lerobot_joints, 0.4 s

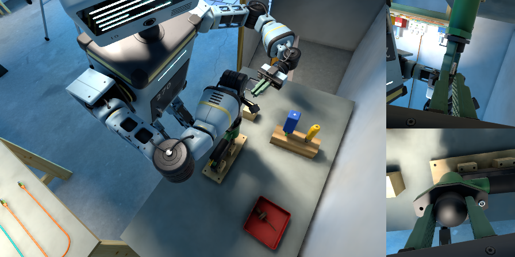R joints 112 12 -90 107 -90 89 -91, 389 19 986, 1 2 -100, 10 -99 -1, 41. L joints 81 59 -72 101 -24 65 -91, 417 151 1023, -27 -95 -16, 96 -27 -1, 8. Torso joints 450. Base. Camera 594 -385 1673, -40 35 -85, 82 56 -15
{"right_j1.pos": 112.3, "right_j2.pos": 12.1, "right_j3.pos": -89.6, "right_j4.pos": 106.6, "right_j5.pos": -89.6, "right_j6.pos": 89.4, "right_j7.pos": -91.4, "right_grip.pos": 37, "left_j1.pos": 80.6, "left_j2.pos": 59.3, "left_j3.pos": -72.0, "left_j4.pos": 101.2, "left_j5.pos": -24.0, "left_j6.pos": 64.8, "left_j7.pos": -91.3, "left_grip.pos": 7, "t1.pos": 449.7, "forward.pos": 0.0, "left.pos": 0.0, "turn_left.pos": 0.0}

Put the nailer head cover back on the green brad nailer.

{"right_j1.pos": 112.1, "right_j2.pos": 12.2, "right_j3.pos": -89.9, "right_j4.pos": 106.5, "right_j5.pos": -89.6, "right_j6.pos": 89.4, "right_j7.pos": -91.2, "right_grip.pos": 51, "left_j1.pos": 80.6, "left_j2.pos": 59.3, "left_j3.pos": -72.0, "left_j4.pos": 101.2, "left_j5.pos": -24.0, "left_j6.pos": 64.8, "left_j7.pos": -91.3, "left_grip.pos": 0, "t1.pos": 449.7, "forward.pos": 0.0, "left.pos": 0.0, "turn_left.pos": 0.0}
